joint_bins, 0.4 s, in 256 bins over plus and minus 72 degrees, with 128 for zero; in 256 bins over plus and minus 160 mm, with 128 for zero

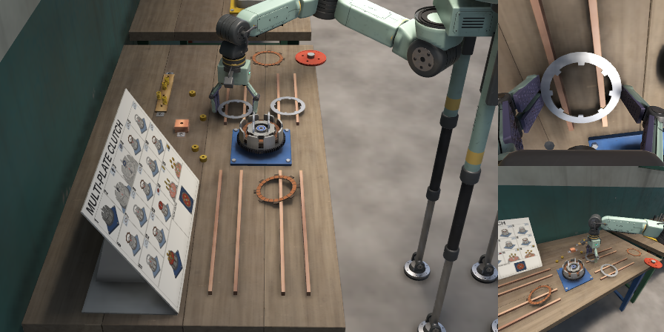R joints 44 99 -87 92 -81 93 -32, 771 24 15, 0 0 -100, -98 17 0, 101. Torso joints 583. Base. Camera 689 1672 1052, 2 -80 -60, -100 -2 -1

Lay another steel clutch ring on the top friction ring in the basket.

128 128 128 128 128 128 128 192 128 128 128 128
